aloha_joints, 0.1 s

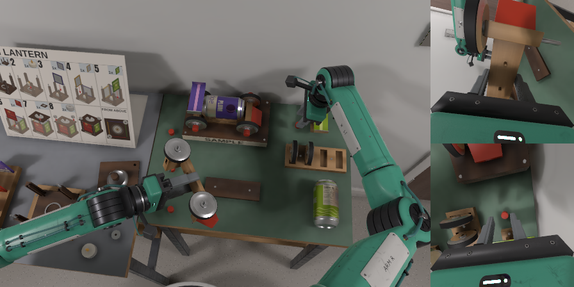R joints 43 48 -41 71 -109 85 -67, 655 -443 58, 5 23 -97, 97 -23 -1, 32. L joints 38 29 -72 120 30 -32 106, 450 -112 169, 32 -88 -34, -11 32 -94, 51. Torso joints 747. Camera 142 -183 1046, 42 0 -91, -9 -100 -4
[0.655, 0.512, -1.259, 2.092, 0.517, -0.551, 1.853, 0.47, 0.759, 0.829, -0.710, 1.232, -1.897, 1.482, -1.174, 0.29, 0.747]

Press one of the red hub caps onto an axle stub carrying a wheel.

[0.655, 0.512, -1.259, 2.093, 0.516, -0.550, 1.853, 0.38, 0.756, 0.809, -0.720, 1.193, -1.904, 1.453, -1.213, 0.29, 0.747]
